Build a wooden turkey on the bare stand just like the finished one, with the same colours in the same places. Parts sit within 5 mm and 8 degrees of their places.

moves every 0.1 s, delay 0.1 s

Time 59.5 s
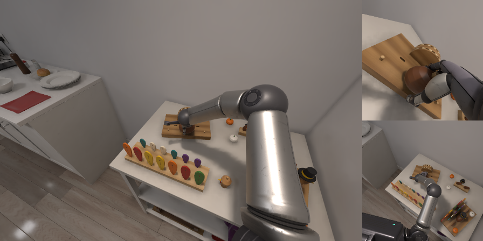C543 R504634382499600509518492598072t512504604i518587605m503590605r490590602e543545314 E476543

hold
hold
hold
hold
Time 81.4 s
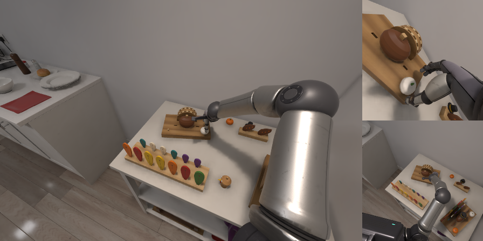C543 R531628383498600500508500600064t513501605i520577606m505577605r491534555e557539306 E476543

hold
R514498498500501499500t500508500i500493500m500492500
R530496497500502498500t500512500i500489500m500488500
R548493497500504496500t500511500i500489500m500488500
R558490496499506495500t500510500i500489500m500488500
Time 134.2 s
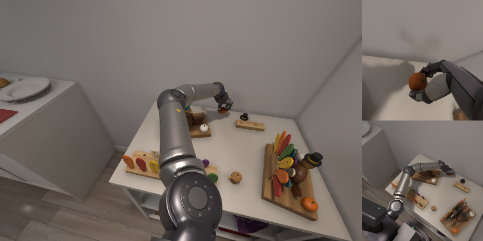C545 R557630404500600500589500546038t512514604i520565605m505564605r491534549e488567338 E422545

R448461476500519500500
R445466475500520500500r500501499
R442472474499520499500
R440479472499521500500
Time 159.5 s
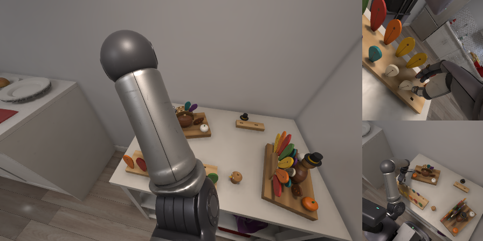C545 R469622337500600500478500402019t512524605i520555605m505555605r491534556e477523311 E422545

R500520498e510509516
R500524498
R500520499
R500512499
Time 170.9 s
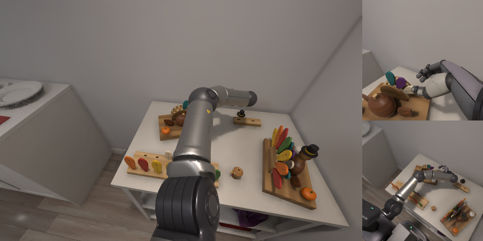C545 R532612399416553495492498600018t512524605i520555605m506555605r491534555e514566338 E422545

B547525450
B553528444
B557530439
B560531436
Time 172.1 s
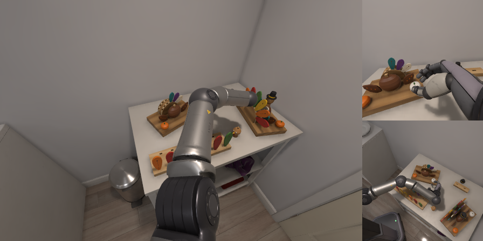C545 R532612399416554495492498600018t512524605i520555605m506555605r491534555e516567339 E422545

B543523453
B536520461
B529516468
B522512476
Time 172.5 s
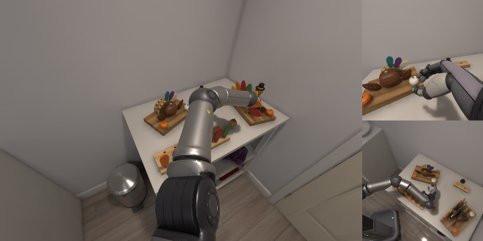C545 R532612400416554495492498600018t512524605i520555605m506555605r491534555e516567339 E422545

B514508485
B506504494
hold
hold
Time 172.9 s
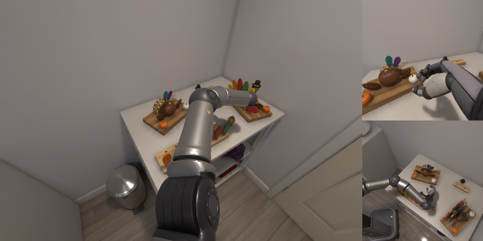C545 R532612400416554495492498600018t512524605i520555605m506555605r491534555e516567339 E422545

hold
hold
hold
R490500487500497497500
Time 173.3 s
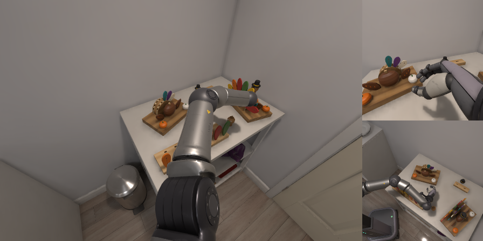C545 R532612399416554495492498600018t512524605i520555605m506555605r491534555e515566338 E422545

R481501474501494493500
R471500461501489489500
R465498455502485486500
R464498453502483484500
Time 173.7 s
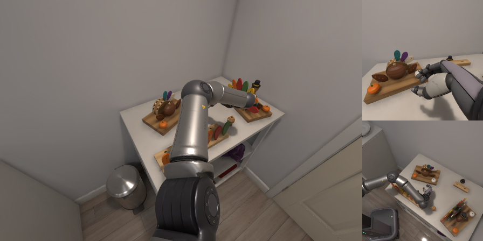C545 R526613390421561489484498599018t512524605i520555605m506555605r491534555e509560338 E422545

R465499454503482483500
R466500455504482483500
R466502455505482483500
R465506453505483484500
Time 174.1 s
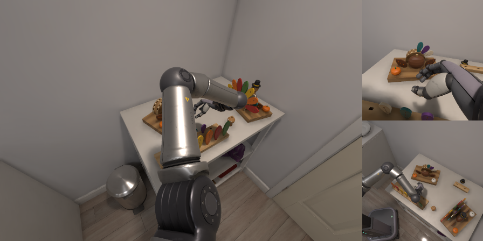C545 R515613374438576478464498593018t512524605i520555605m506555605r491534555e495549335 E422545

R466512453505484485500
R474519463504488489500
R484524477503492493500e485504497
R493519490
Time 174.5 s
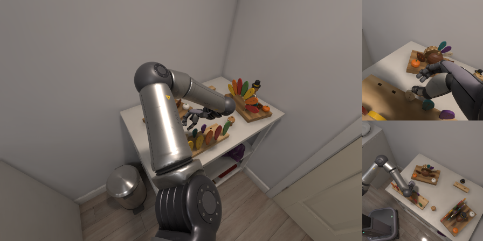C545 R505619360456586474449500586018t512524605i520555605m506555605r491534555e481543330 E422545

R498510497
hold
hold
hold
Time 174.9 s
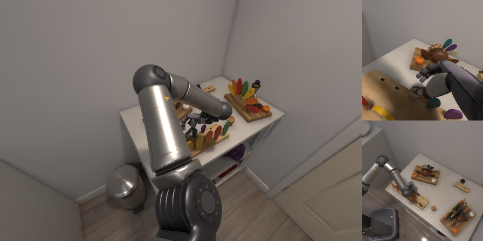C545 R504623358458587473447500585018t512524605i520555605m506555605r491534555e480545330 E422545

R502510500
R503520501
R503524501
R501520500
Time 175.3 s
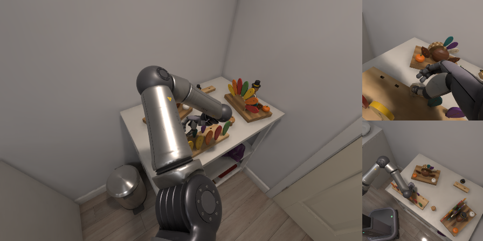C545 R504626359458587473447500585018t512524605i520555605m506555605r491534555e481546331 E422545

R500512499
hold
hold
R499499499
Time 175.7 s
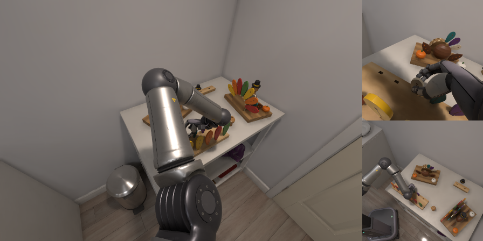C545 R505631359458587473447500585018t512524605i520555605m506555605r491534555e484548333 E422545

hold
Rt500505500i500496500m499496500
Rt500506500i500495500m499495500
Rt500506500i500495500m500495500
Rt500505500i500495500m500495500
Rt500505500i500495500m500495500
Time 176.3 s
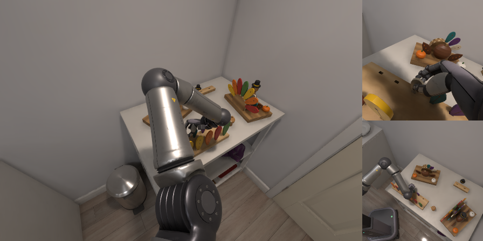C545 R505631359458587473447500585007t513530605i520550605m505550605r491534555e484548333 E422545

Rt500505500i500494500m500495500
Rt500502499i499497499m500499499
Rt501508497i499497498m500497498
Rt502515494i498495497m499495496r500500497
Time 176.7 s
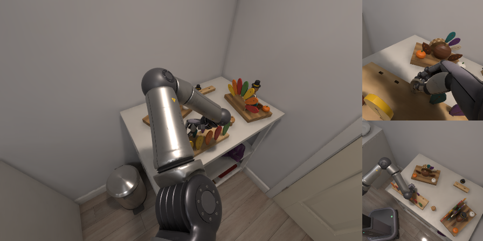C545 R505631359458587473447500585003t512531606i521546606m505547606r491534555e484548333 E422545

Rt502518493i498493497m499493496
Rt502516494
Rr500500498
R500498499r500500498
R500488499r500500498
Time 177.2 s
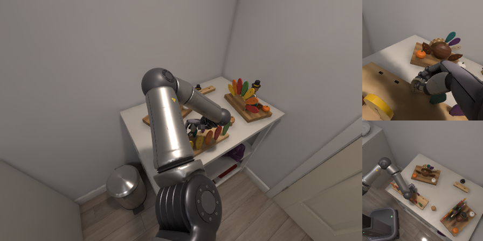C545 R505631359458587473447500585001t512533604i520547605m505547605r491534552e484548333 E422545

R498477500501499500500
R490468506502498497500r500501498
R479465513504496495500
R466467524506494491500e464485476
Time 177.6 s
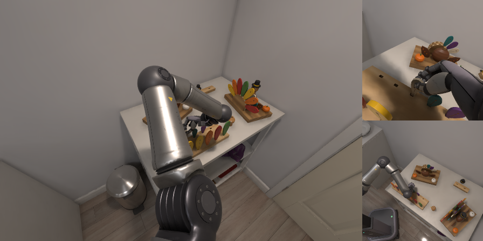C545 R504626359458587474447500585001t512533604i520547605m505547605r491534550e481546330 E422545

R457470531509492489500m500493497r500501498e460489473
R451475536511491486500e460495473
R449478537513490486500e463499474
R448481538514490486500e467504477
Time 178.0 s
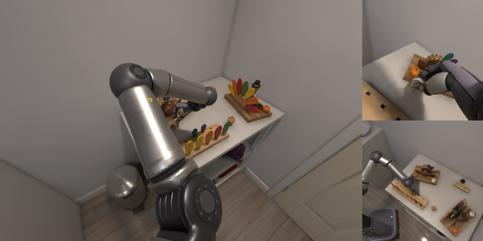C545 R491614370472594479439500579001t512533604i520547605m505547605r491536547e468541322 E422545

R449483539514490486500e472508481
R449485540515490487500e477511486
R450488541515490488500e481515491
R454494541513491490500
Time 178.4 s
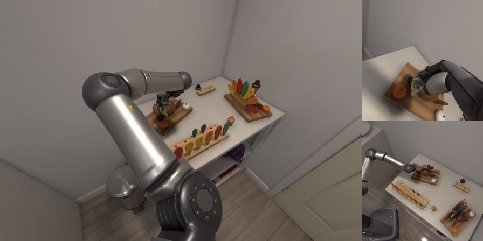C545 R476609382489599491431499572001t512533604i520547605m505547605r491536547e457543314 E422545

R461500540511493491500
R477508532508496494500
R493514522
R503512511502499500500
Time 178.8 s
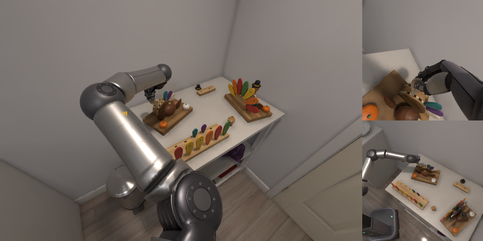C545 R460608399503600506423498564001t512533604i520547605m505547605r491536547e455549315 E422545

hold
hold
Rt501515494
hold
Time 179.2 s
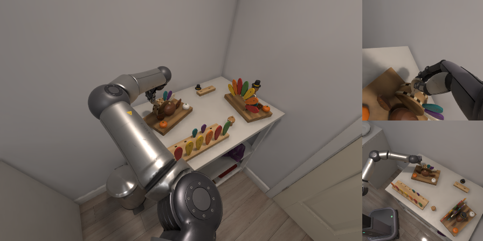C545 R460612402503600508422497563001t512533604i520547605m505547605r491536547e456551318 E422545

hold
hold
hold
R501499499
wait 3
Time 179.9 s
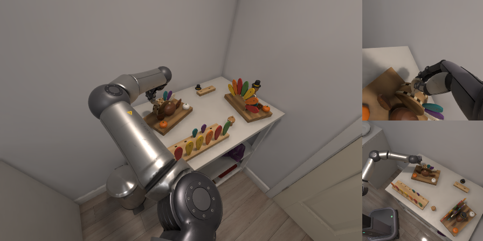C545 R461612402503600508422497563001t512533604i520547605m505547605r491536547e456551318 E422545

R502501500500501500500
R503502501
R503504502
R503506503
R504508503
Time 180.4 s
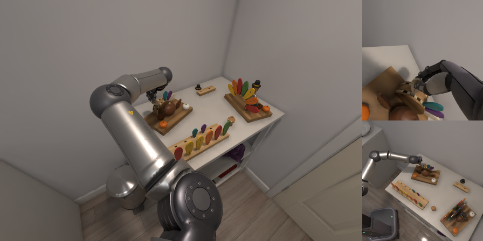C545 R461612402503600508423497564001t512533604i520547605m505547605r491536547e457552319 E422545

R504508504
R504508504
R504507504e503509506
R503505502
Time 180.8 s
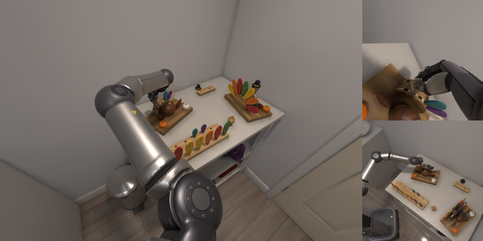C545 R463615404503600507423497564001t512533604i520547605m505547605r491536547e458553320 E422545

hold
hold
hold
Rt501508498i499496499m500496499
Rt501500500i500499500m500499500
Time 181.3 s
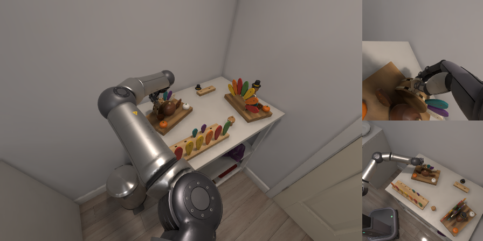C545 R464617405503600508423497563001t512533604i520547605m505547605r491536547e458555321 E422545

Rt500499500i500501500m500501500
Rt500498500i500503500m500503500
Rt500497500i500504500m500504500
Rt500492500i500507500m500507500r500499502
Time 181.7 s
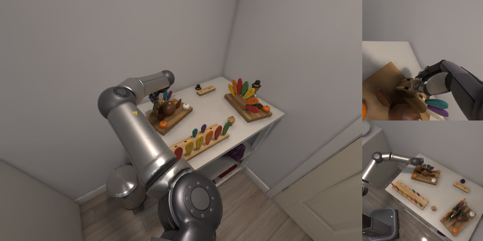C545 R464617405503600508423497564005t512531605i520548606m505548605r491536547e458555321 E422545

Rt500493500i500505500m500505500r500499504
Rr500499504
Rr500499505
Rr500499504
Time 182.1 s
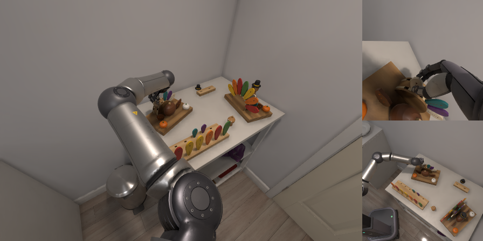C545 R464617405503600508423497564018t512524605i520555605m505555605r491535550e458555321 E422545

Rr500499504
Rr500500502
R499493497
R497481494
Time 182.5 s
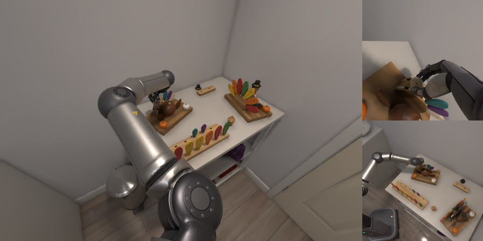C545 R464617405503600508423497564019t512523605i520555606m505555605r491534555e458555321 E422545

R504474486498502502500
R519474476495504504500
R535481468492505507500e506479495
R547490465490506509500e513482502
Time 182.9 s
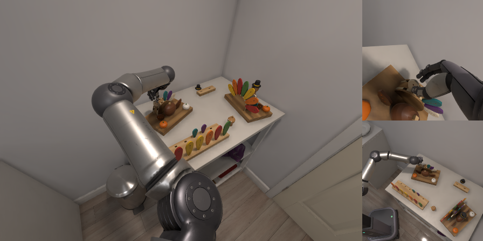C545 R464611402502600506424497564019t512523605i520555606m505555605r491534555e458550318 E422545

R553497464488508510500e519486508
R555502465487509511500e525488513
R556505465486509512500e531491517
R555508465487509513500e535495520
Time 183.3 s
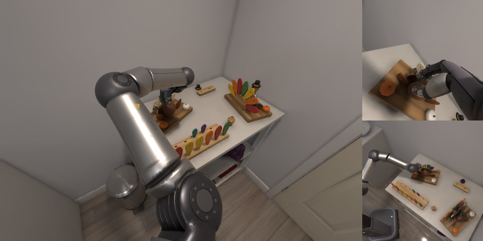C545 R482608389489599493431498572019t512523605i520555606m505555605r491534555e463544320 E422545

R555510465487509514500e538500522
R555512466488509514500e540505523
R554515467489508513500
R551520468490507511500
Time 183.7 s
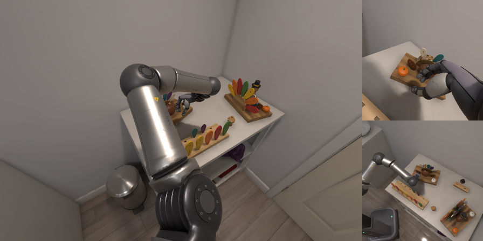C545 R501611376471594480439499580019t512523605i520555606m505555605r491534555e476543327 E422545

R541524473493505509500
R526526482495504506500
R512522491
hold
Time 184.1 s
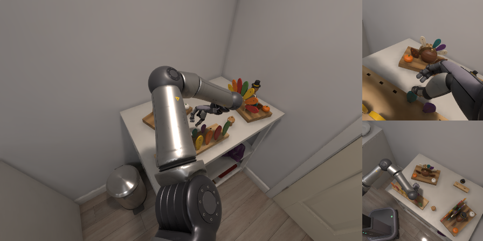C545 R516619367458587474446499584019t512523605i520555606m505555605r491534555e489548334 E422545

R500504499
hold
hold
hold
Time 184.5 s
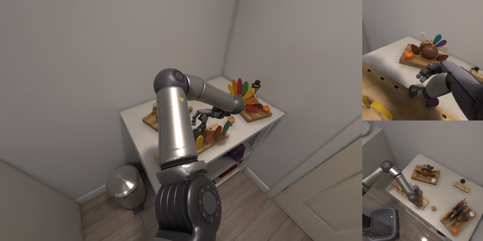C545 R517623366458587473446500584019t512523605i520555606m505555605r491534555e491550335 E422545

hold
R498500499
hold
hold
R499499500
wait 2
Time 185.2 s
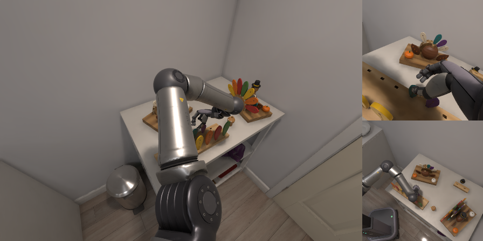C545 R517623366458587473446500584019t512523605i520555606m505555605r491534555e491550335 E422545

R500509499
R500519499500501500500
R500524499
R499520499
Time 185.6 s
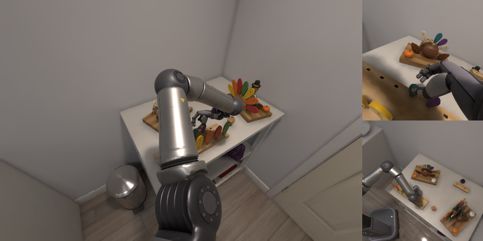C545 R517626366458587473447500584019t512523605i520555606m505555605r491534555e492551335 E422545

R499512499
hold
hold
hold
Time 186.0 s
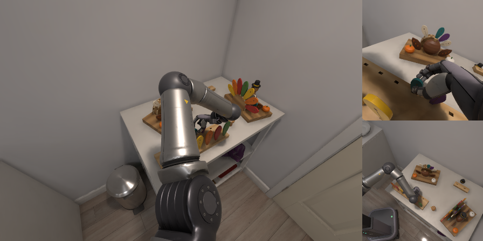C545 R516631366457586473447500585019t512523605i520555606m505555605r491534555e494552336 E422545

Rt500505500i500495500m500495500
Rt500506500i500494500
Rt500506500i500494500m500494500
Rt500506500i500494500m500494500
Rt500506500i500494500m500494500
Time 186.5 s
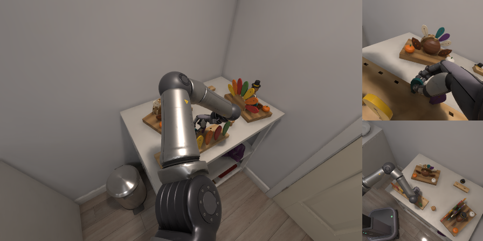C545 R516631366457587473447500585009t512529605i520549606m505550606r491534555e494553336 E422545

Rt500506500i500494500m500494500
Rt500505498i499497498m500498498
Rt501511496i498495498m500496497r500500499
Rt502517493i498494497m499494496r500500497
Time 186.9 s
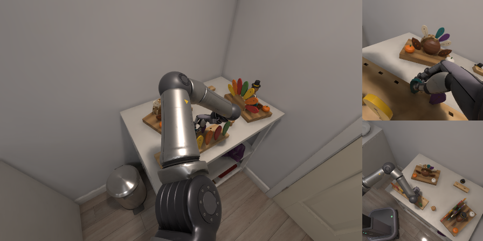C545 R517631366457587473447500585003t512530606i520545606m505546606r491534555e494552336 E422545

Rt502518493i498492497m499492496
Ri498491496m499491496
Rr500500498
R500497499r500500498
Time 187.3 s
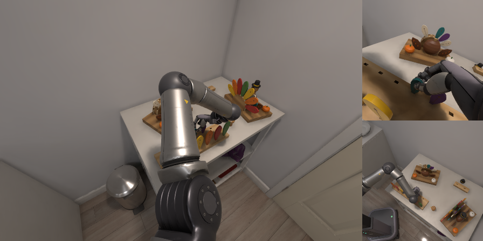C545 R516631366457587473447500585001t512532605i520546606m505546605r491534552e494552336 E422545

R500488499
R498478500500500499500r500500498
R488471503502499496500
R476470507505497493500r500501498e467483486
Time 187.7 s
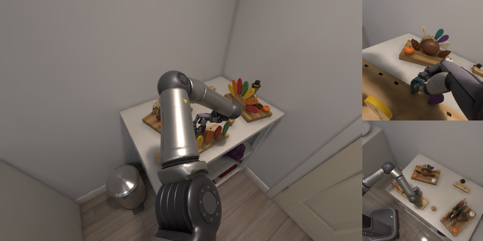C545 R517628366458587473447500585001t512532605i519546606m505546606r491534550e493551335 E422545

R463475512508495489500
R454481515510494486500
R451486516512493484500r500501499
R452489516513493483500
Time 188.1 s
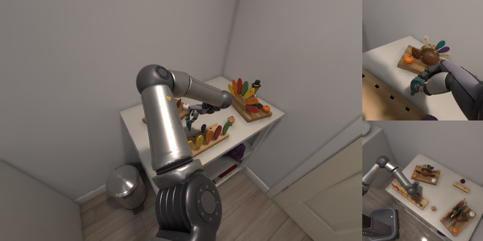C545 R506619371469593479443500582001t512532605i519546606m505546606r491535548e479544329 E422545

R455492515513493484500e454497471
R456494515514493484500e457503471
R457496514514493485500e460506471
R457497514514493485500e463508470
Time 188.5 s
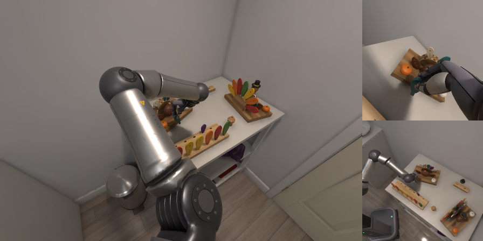C545 R491616377490599492436499577001t512532605i519546606m505546606r491536548e463542319 E422545

R458497514515493485500e466510470
R458498514515493485500e469514471
R457499515515493486500e471517472
R455501516515493486500
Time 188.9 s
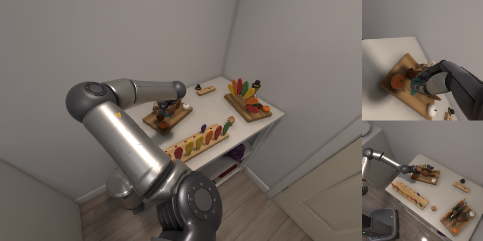C545 R477616383509599510430499571001t512532605i519546606m505546606r491536548e451546308 E422545

R452504519516493487500
R452508520516493488500
R463513518513495491500
R477516515509497494500
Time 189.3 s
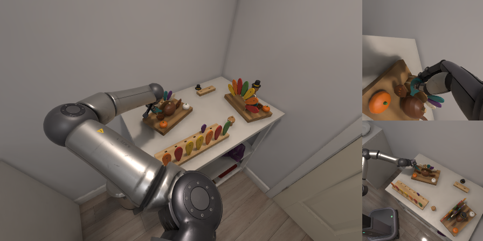C545 R461617390523593529423498564001t512532605i519546606m505546606r491536548e442553300 E422545

R490513509504498497500
R497506504
hold
hold
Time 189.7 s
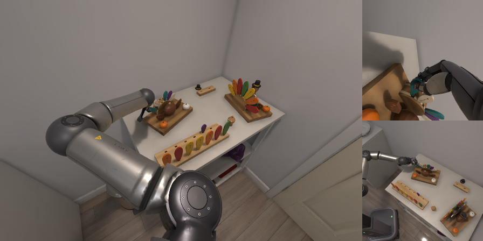C545 R455621395527589537421498562001t512532605i519546606m505546606r491536548e440559299 E422545

hold
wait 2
R501498498
hold
hold
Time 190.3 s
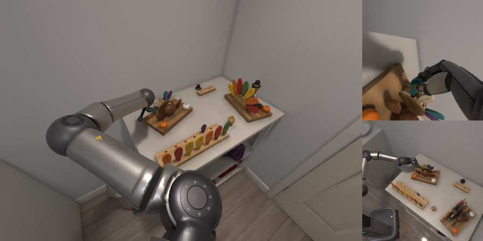C545 R455621395527589537421498562001t512532605i519546606m505546606r491536548e440559299 E422545

hold
R501499500501501501500
R502499501502502502500
R503500502
R503501502
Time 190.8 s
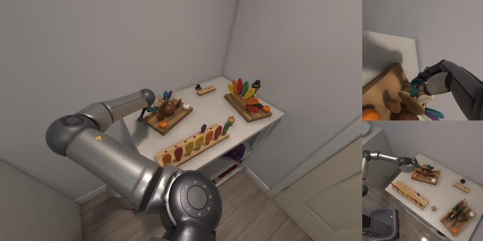C545 R455621395526589538422496563001t512532605i519546606m505546606r491536548e440559299 E422545

R503501503
R503502503
R505503505
R506505506
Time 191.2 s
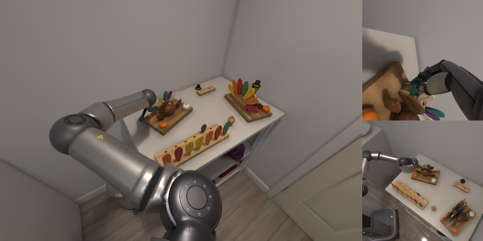C545 R456622396526589538422496563001t512532605i519546606m505546606r491536548e441560300 E422545

R507505506501500500500
R506505506
hold
R502501501
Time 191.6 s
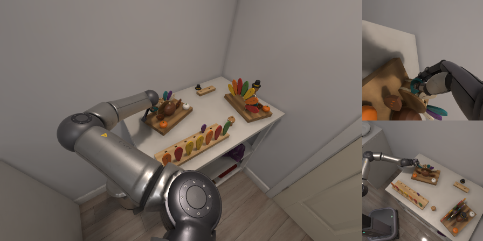C545 R458624399526589538422495563001t512532605i519546606m505546606r491536548e442561303 E422545

hold
R501499499
hold
Rt501513496i499494498m500493497
Rt500504499i500498499m500498499
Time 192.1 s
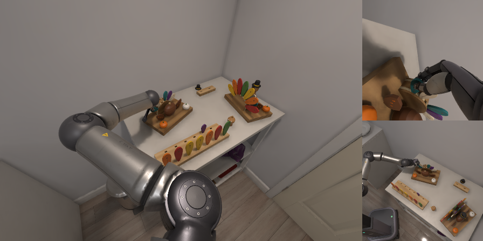C545 R459624399526589539422495563002t512532605i520546606m505546606r491536548e442562304 E422545

Rt500499500i500501500m500501500
Rt500498500i500502500m500502500
Rt500497500i500503500m500503500
Rt500496500i499504500m500504500
Rt500494500i500507500m500507500r500499503
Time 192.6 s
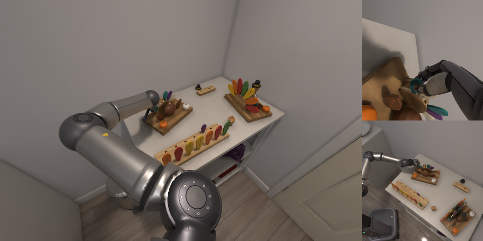C545 R459624399526589539422495563006t512529605i520548606m505548606r491536548e442562304 E422545

Rr500499504
Rr500499505
Rr500499504
Rr500499504
